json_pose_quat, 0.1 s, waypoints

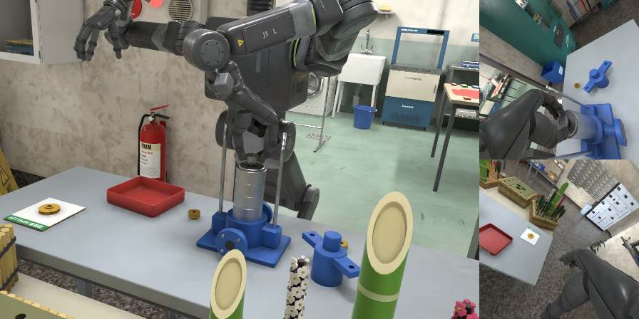R 292 -340 323, 0 0 -100, 100 0 0, 96, tips 15 -12 123, 21 106 124, 4 106 125, -13 107 122, -28 104 102. L 464 248 201, -12 -11 -99, 67 -75 0, 21, tips 15 -28 124, 24 -64 125, 6 -64 125, -10 -43 56, -22 -42 51. Base. Camera 1181 615 455, -83 -46 -31, -50 86 7
{"right": {"position": [0.292, -0.340, 0.323], "rotation": [0.000, -0.707, -0.707, 0.000], "gripper": 0.096, "thumb": [0.015, -0.012, 0.123], "index": [0.021, 0.106, 0.124], "middle": [0.004, 0.106, 0.125], "ring": [-0.013, 0.107, 0.122], "little": [-0.028, 0.104, 0.102]}, "left": {"position": [0.464, 0.248, 0.201], "rotation": [0.028, 0.931, 0.356, -0.074], "gripper": 0.021, "thumb": [0.015, -0.028, 0.124], "index": [0.024, -0.064, 0.125], "middle": [0.006, -0.064, 0.125], "ring": [-0.010, -0.043, 0.056], "little": [-0.022, -0.042, 0.051]}, "base": [0.000, 0.000, 0.000]}

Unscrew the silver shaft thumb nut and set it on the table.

{"right": {"rotation": [0.000, -0.707, -0.707, 0.001]}, "left": {"position": [0.464, 0.247, 0.204], "rotation": [0.002, 0.997, 0.021, -0.080], "gripper": 0.028, "thumb": [0.015, -0.025, 0.124], "index": [0.024, -0.067, 0.125], "middle": [0.006, -0.067, 0.125], "little": [-0.021, -0.040, 0.052]}, "base": [-0.001, 0.000, 0.000]}
